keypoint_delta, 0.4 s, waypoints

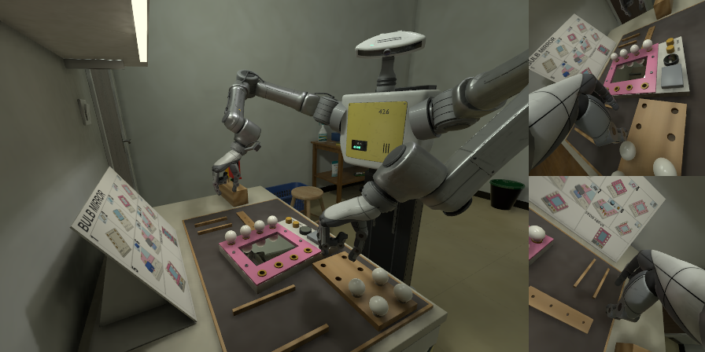R -155 306 836, 0 100 0, -90 0 -43, 25, tips 14 22 134, 16 79 135, 7 47 80, -11 43 71. L 150 324 457, -2 100 1, 94 2 -34, 24, tips 14 -22 134, 16 -79 136, 7 -47 80, -11 -43 71. Base. Camera 426, -1 29 96, 100 5 0

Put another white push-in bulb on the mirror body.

R499500500505501502497501499t500499500i500500500m500500500r500500500 L525519459501499500510501497t500500500i500500500m500500499r500500500 B500500500
